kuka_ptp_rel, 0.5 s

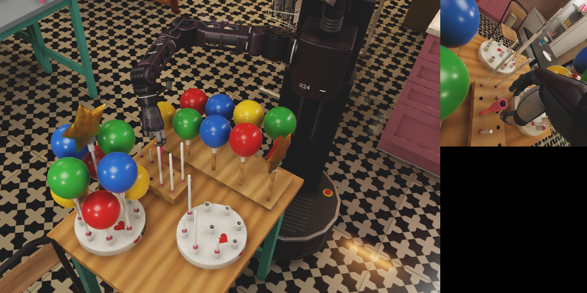R joints 105 82 -107 83 117 -60 -45, 467 -423 193, 0 0 -100, 78 63 0, 39, tips 12 13 104, 20 65 105, 5 65 105, -9 34 55, -18 32 50. Torso joints 597. Base. Camera 1314 43 1204, -65 -20 -74, -34 94 4

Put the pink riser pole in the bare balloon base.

PTP_REL {A1 -5.26, A2 -0.23, A3 -1.31, A4 0.08, A5 1.82, A6 6.02, A7 -3.12}
GRIP(25.9)
SET_thumb({thumb_x 0.0, thumb_y 7.3, thumb_z 0.0})
SET_index({index_x 0.0, index_y -6.9, index_z 0.0})
SET_middle({middle_x 0.0, middle_y -8.9, middle_z 0.1})
